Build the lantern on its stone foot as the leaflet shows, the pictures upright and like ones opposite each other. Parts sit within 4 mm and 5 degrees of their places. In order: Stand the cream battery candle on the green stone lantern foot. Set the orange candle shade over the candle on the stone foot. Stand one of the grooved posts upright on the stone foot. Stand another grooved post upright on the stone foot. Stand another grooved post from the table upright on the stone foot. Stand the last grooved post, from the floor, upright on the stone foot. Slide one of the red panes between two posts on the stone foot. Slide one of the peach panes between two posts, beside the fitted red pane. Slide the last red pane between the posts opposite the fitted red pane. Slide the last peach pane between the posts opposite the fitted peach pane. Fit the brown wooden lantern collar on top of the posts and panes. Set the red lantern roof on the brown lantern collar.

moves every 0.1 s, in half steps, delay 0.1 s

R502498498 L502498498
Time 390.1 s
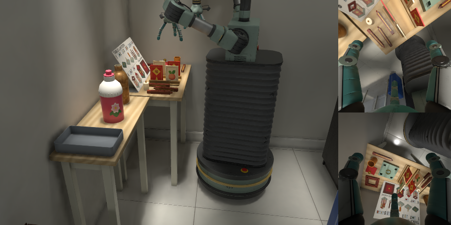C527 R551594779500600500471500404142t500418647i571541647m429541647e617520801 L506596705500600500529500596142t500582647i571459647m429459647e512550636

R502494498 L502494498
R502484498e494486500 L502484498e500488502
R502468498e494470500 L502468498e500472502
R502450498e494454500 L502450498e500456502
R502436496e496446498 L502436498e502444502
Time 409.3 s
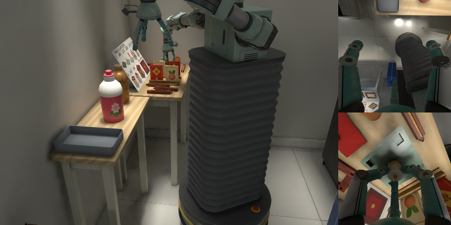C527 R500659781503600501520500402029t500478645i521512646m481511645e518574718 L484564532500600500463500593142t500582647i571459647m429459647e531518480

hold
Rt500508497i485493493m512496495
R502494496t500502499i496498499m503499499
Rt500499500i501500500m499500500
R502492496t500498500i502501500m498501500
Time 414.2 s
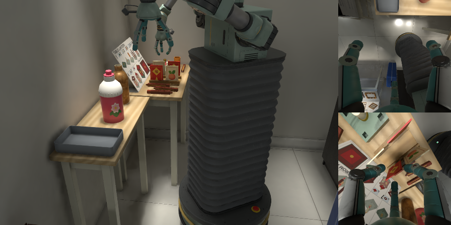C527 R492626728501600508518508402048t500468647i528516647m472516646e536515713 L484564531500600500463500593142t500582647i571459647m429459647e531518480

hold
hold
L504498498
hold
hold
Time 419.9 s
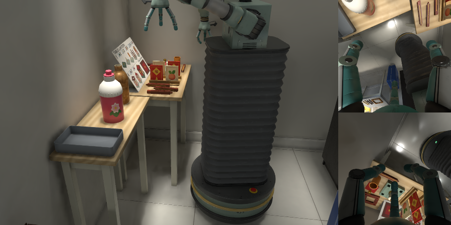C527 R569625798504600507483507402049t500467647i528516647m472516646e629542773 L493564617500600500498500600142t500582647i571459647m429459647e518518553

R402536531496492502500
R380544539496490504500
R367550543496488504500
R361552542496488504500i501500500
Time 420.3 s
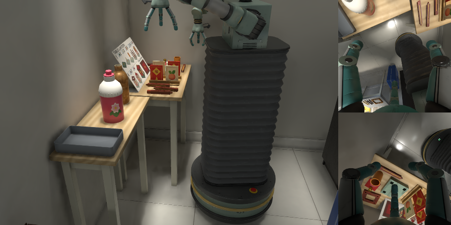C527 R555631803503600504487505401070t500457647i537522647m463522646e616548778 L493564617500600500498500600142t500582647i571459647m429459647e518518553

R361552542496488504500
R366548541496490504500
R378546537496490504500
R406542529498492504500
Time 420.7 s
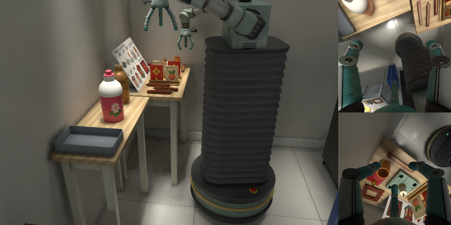C527 R531640810501600501493501400071t500456647i538522647m462522646e592558782 L492564617500600500498500600142t500582647i571459647m429459647e519518553

R441538519
R471524508
hold
hold
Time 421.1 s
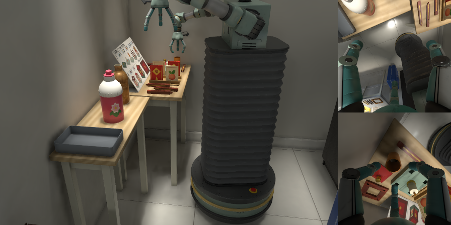C527 R518647814500600500497500400071t500456647i538522647m462522646e576566780 L492564617500600500498500600142t500582647i571459647m429459647e519518552

hold
hold
hold
hold
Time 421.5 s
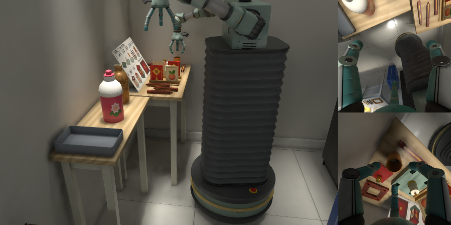C527 R518647814500600500497500400071t500456647i538522647m462522646e576566780 L493564617500600500498500600142t500582647i571459647m429459647e519518553

hold
hold
R502512498t500502500i498499500m502499500
R500530498t500507499i491495499m509495499
R500556498t500502500i498499500m502499500
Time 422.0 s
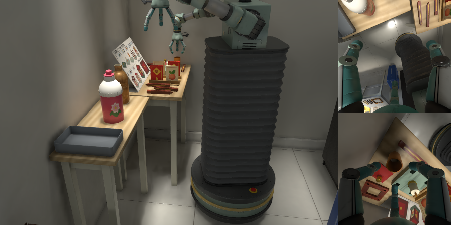C527 R518648814500600500497500400070t500457647i538522647m463522646e576566780 L493564617500600500498500600142t500582647i571459647m429459647e519518553

R500572500t500509499i490494498m510494498
R502570498t500500501i501501500m498501500
R502556498t500499500
R502532498
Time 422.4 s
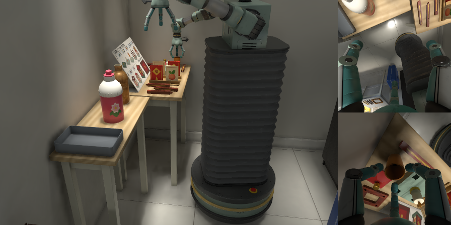C527 R518660815500600500497500400056t500463646i531518646m469518646e571572778 L492564617500600500498500600142t500582647i571459647m429459647e519518553

R502514498m498501501
hold
hold
hold
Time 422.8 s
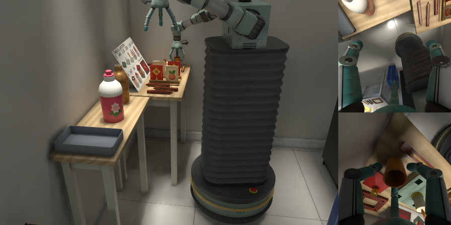C527 R518663815500600500497500400062t500460646i534520646m466520647e570573778 L493564617500600500498500600142t500582647i571459647m429459647e519518553

hold
hold
R502494496
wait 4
Rt500508500i494496500m507496500
Rt500512500i490494500m511494500
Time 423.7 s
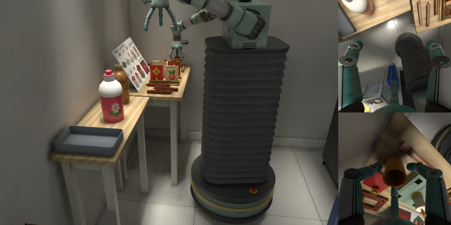C527 R518663815500600500497500400062t500460646i534520646m466520647e570573778 L493564617500600500498500600142t500582647i571459647m429459647e519518553

Rt500512500m511494500
Rt500502500i497498500m504498499
Rt500506498i491495497m509494496
Rt500512495i483490493m517490492
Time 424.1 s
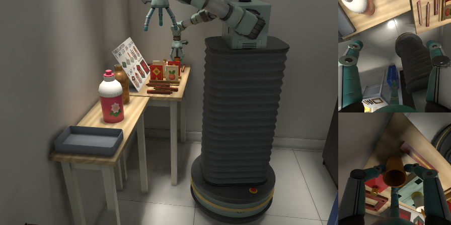C527 R518663815500600500497500400047t500469647i528516647m473516647e570573778 L493564617500600500498500600142t500582647i571459647m429459647e519518553

Rt500516494i480489491m519489491
Rt500515494
hold
hold
R502478496500494500500i482489492
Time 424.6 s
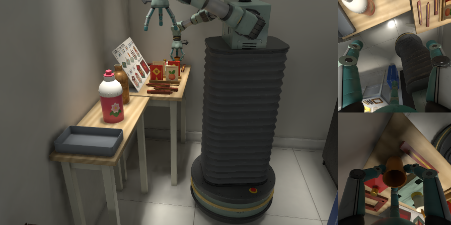C527 R518663815500600500497500400044t500470646i526515646m474515646e570573778 L493564617500600500498500600142t500582647i571459647m429459647e519518553

R498456492500486500500
R489428473500468500500
R477408449500448500500
R464398422500430500500
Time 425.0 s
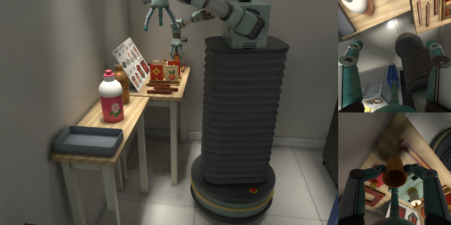C527 R516654811500600500512500401044t500470646i527515646m474515646e574568779 L493564617500600500498500600142t500582647i571459647m429459647e519518553

R453396401500418500500
R446398389500410500500
R444404387500408500500
R446420391500410500500
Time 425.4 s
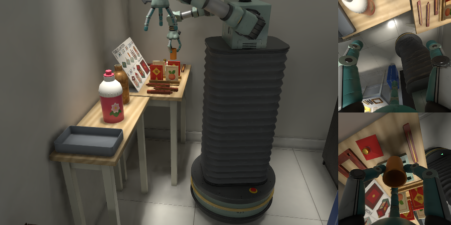C527 R509640797500600500551500414044t500470646i527515646m474515646e576564780 L493564617500600500498500600142t500582647i571459647m429459647e519518553

R453442401498416500500e462492494
R468482430498434500500e466496492
R484512461500456500500
R497524484500478500500
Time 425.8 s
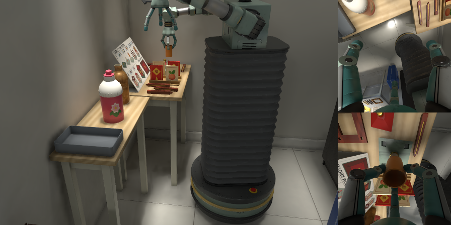C527 R501632782500600500584500445044t500470646i527515646m474515646e572563779 L492564617500600500498500600142t500582647i571459647m429459647e519518553

hold
R502504496
hold
hold
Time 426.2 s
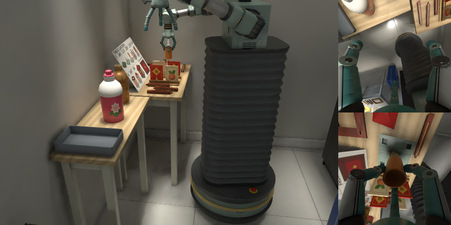C527 R501635781500600500587500450044t500470646i527515646m474515646e571563779 L493564617500600500498500600142t500582647i571459647m429459647e519518553

hold
hold
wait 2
R502510498502500500500
R502528498m517488492
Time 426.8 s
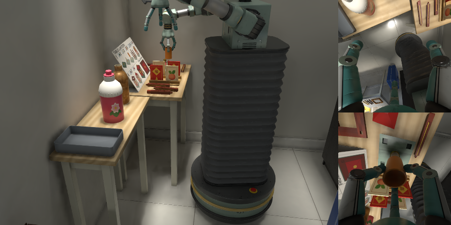C527 R501635781500600500587500450044t500470646i527515646m474515646e571563779 L493564617500600500498500600142t500582647i571459647m429459647e519518553

R502554498
R502572498502500500500
R502570498
R502558498
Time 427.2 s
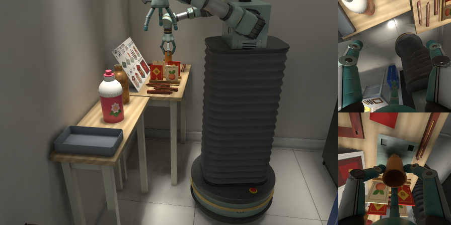C527 R501644781500600501587500450044t500469646i526515646m474515646e569565778 L493564617500600500498500600142t500582647i571459647m429459647e519518553

R502534498
hold
hold
hold
